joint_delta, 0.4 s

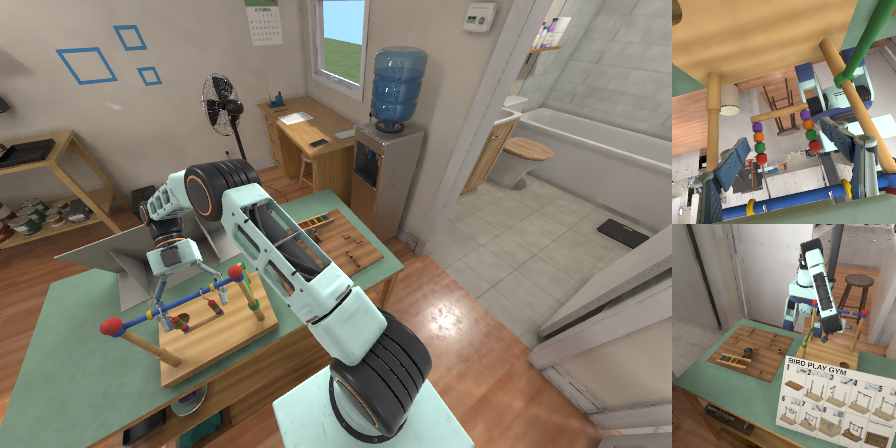R joints -16 62 19 66 10 104 30, 369 272 201, -83 -1 -56, 2 -100 0, 116. Torso joints 412. Base. Camera -10 94 751, 61 -36 -70, -50 -87 0

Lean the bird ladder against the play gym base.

R497520498428499552506500 B500500500
